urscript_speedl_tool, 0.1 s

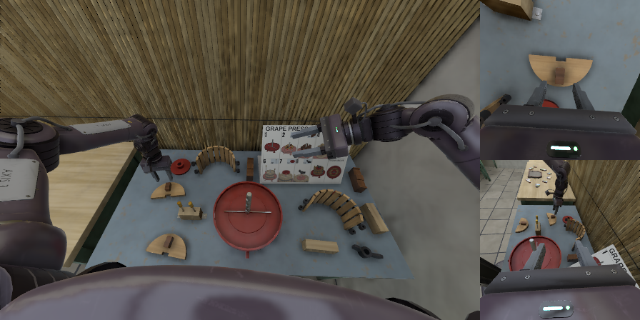R 169 344 333, -84 52 19, 11 -17 98, 58. L -358 645 403, 2 99 -16, -99 0 -11, 51. Base. Camera 734, 0 78 62, 100 0 0

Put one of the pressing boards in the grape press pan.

speedl(in_tool([0.000, 0.000, 0.000, 0.00, 0.00, 0.00]), a=5) # right
rq_move(121) # right
speedl(in_tool([-0.002, 0.001, 0.117, 0.00, 0.00, 0.00]), a=5) # left
rq_move(138) # left
set_base([0.000, 0.000, 0.00])
